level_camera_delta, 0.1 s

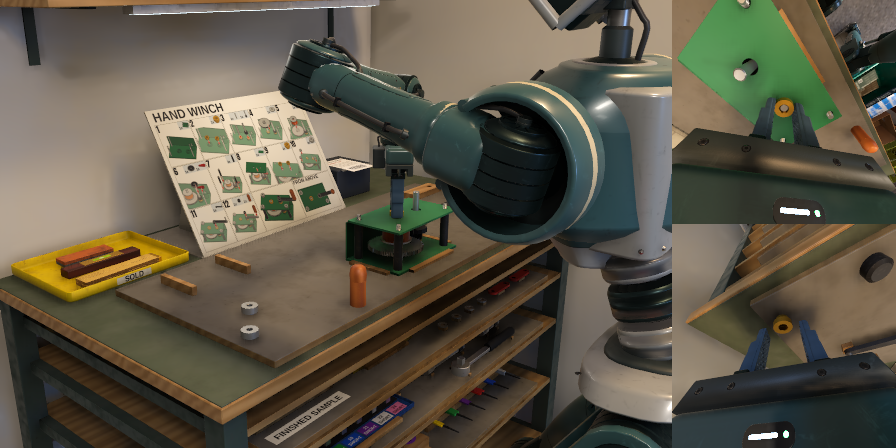R 438 449 1534, -21 93 30, -82 0 -58, 42. L 108 382 1239, 0 100 -1, -3 -1 -100, 25. Base. Camera 490, 0 32 95, 100 0 0

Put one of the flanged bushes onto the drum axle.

R500504500500501500460 L500506500500500500515 B500500500
